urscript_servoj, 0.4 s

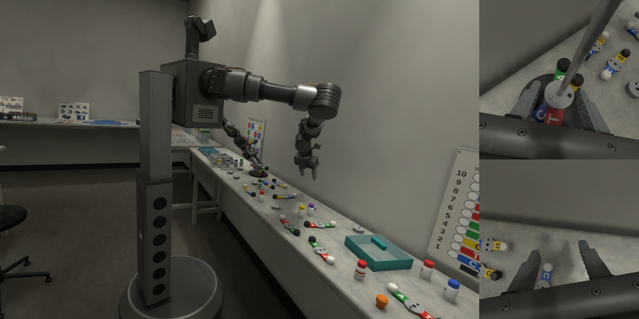R joints 85 55 -116 108 -36 -29 -58, 560 -348 134, 50 9 -86, 17 -99 0, 58. L joints 73 30 -120 83 -1 2 -106, 592 84 74, 32 -70 -64, -91 -41 0, 55. Torso joints 841. Base. Camera -413 -1086 467, 57 79 -24, 82 -56 9
servoj([1.4898, 0.9642, -2.0167, 1.8870, -0.6353, -0.5142, -1.0203]) # right
rq_move(121) # right
servoj([1.2706, 0.5190, -2.0993, 1.4571, -0.0166, 0.0310, -1.8477]) # left
rq_move(128) # left
set_torso([0.841])
set_base([0.000, 0.000, 0.0000])

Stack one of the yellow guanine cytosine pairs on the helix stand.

servoj([1.4901, 0.9642, -2.0167, 1.8882, -0.6358, -0.5153, -1.0196]) # right
servoj([1.3160, 0.6028, -2.1063, 1.5677, -0.0333, 0.0121, -1.8574]) # left
set_base([0.000, 0.000, 0.0001])
